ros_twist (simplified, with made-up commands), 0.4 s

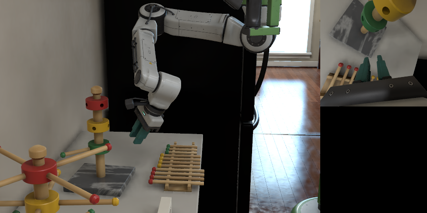R 766 28 150, 37 -39 -84, 24 -84 49, 22. Base. Camera 1017 1441 671, -22 -93 -28, -97 23 -1

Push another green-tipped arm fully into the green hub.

twist: {linear: {x: -0.199, y: -0.186, z: -0.047}, angular: {x: 0.61, y: 0.13, z: -0.53}}
gripper: {position: 0.022}
cmd_vel: {linear: {x: 0.000, y: 0.000}, angular: {z: 0.000}}
